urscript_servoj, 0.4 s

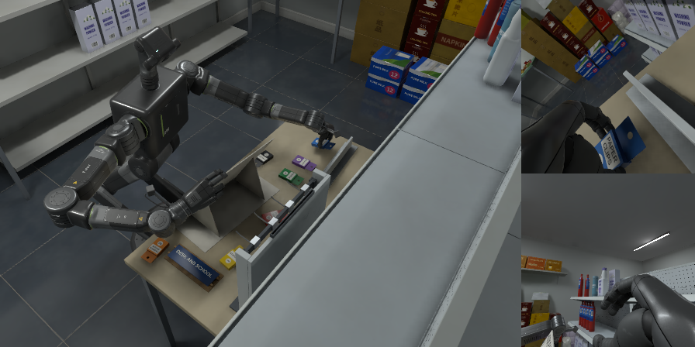R joints 103 89 -99 105 19 47 107, 441 -284 341, 16 93 -33, 59 18 79, 34, tips 15 23 124, 24 71 125, 6 71 125, -10 41 66, -21 39 59. L joints 66 18 -36 55 1 -105 80, 642 344 50, -6 5 -100, -27 -96 -3, 45, tips 15 -15 125, 24 -75 125, 7 -75 125, -10 -42 56, -22 -41 51. Torso joints 231. Base. Camera 905 -1061 1279, -26 65 -71, 93 38 0
servoj([1.7997, 1.5565, -1.7341, 1.8329, 0.3249, 0.8135, 1.8744]) # right
rq_move(166) # right
set_thumb([0.015, 0.023, 0.124]) # right
set_index([0.024, 0.071, 0.125]) # right
set_middle([0.006, 0.071, 0.125]) # right
set_ring([-0.010, 0.041, 0.066]) # right
set_little([-0.021, 0.039, 0.059]) # right
servoj([1.1593, 0.3132, -0.6310, 0.9586, 0.0109, -1.8256, 1.3891]) # left
rq_move(135) # left
set_thumb([0.015, -0.015, 0.125]) # left
set_index([0.024, -0.075, 0.125]) # left
set_middle([0.007, -0.075, 0.125]) # left
set_ring([-0.010, -0.042, 0.056]) # left
set_little([-0.022, -0.041, 0.051]) # left
set_torso([0.231])
set_base([0.000, 0.000, 0.0000])

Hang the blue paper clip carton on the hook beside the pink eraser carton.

servoj([1.8745, 1.4657, -1.6749, 1.9763, 0.1236, 0.3661, 2.0536]) # right
rq_move(164) # right
servoj([1.0060, 0.3744, -0.5678, 1.3180, -0.0260, -1.7501, 1.5598]) # left
rq_move(174) # left
set_thumb([0.017, -0.027, 0.123]) # left
set_index([0.023, -0.067, 0.124]) # left
set_middle([0.006, -0.070, 0.124]) # left
set_ring([-0.011, -0.042, 0.056]) # left
set_little([-0.021, -0.041, 0.051]) # left
set_base([0.000, 0.000, 0.0001])
